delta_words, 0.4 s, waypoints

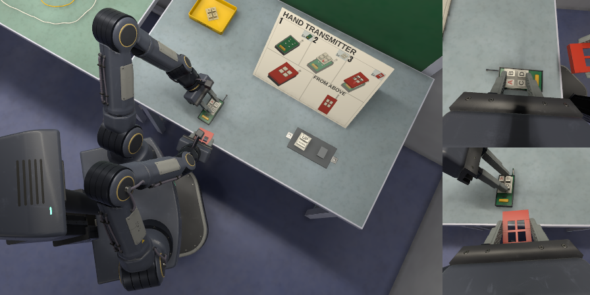R -64 1278 313, 26 78 57, 91 1 -42, 56. L -32 1307 452, 49 81 -32, -54 0 -84, 41. Base. Camera 1348, 0 98 21, 100 0 0

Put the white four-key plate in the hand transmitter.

R right 0 close 10 L down 8 tipaway 0 open 14 B500500500
